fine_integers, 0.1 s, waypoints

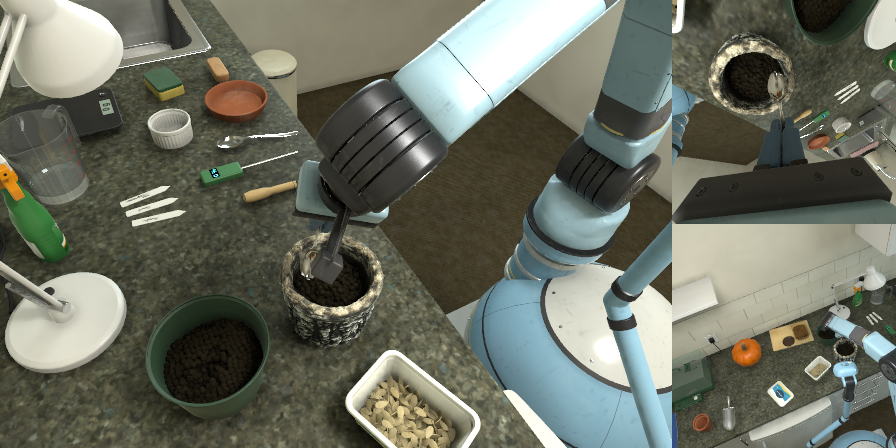R 167 621 225, 47 -1 -88, 42 88 22, 6. Camera -176 800 658, 57 -34 -75, -46 -89 5
16710,62058,22486,6552,25742,1517,614

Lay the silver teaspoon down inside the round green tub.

16299,67605,20200,10059,27955,1305,0
